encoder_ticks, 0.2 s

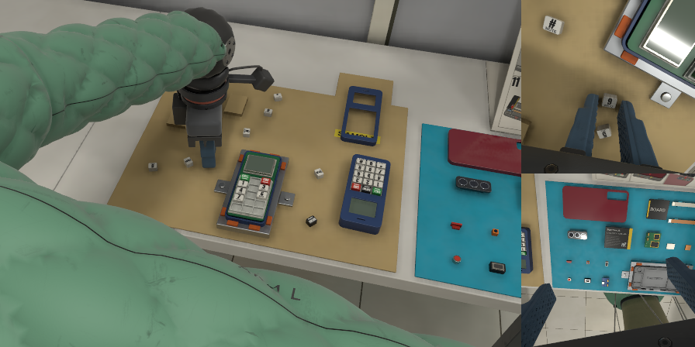R joints 92 20 -70 113 -80 108 -85, 593 81 1110, 0 0 -100, 0 -100 0, 110. L joints -44 112 22 107 99 -63 -65, 669 570 824, -1 0 -100, -100 4 1, 21. Torso joints 579. Base. Camera 98 547 1458, 64 -7 -77, -8 -100 2
3094,2277,1256,3338,1137,3282,1083,110,1548,3326,2300,3265,3176,1332,1309,21,579,0,0,2048

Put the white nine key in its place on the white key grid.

3094,2277,1256,3339,1137,3282,1083,110,1547,3323,2298,3268,3168,1340,1313,21,579,0,0,2048
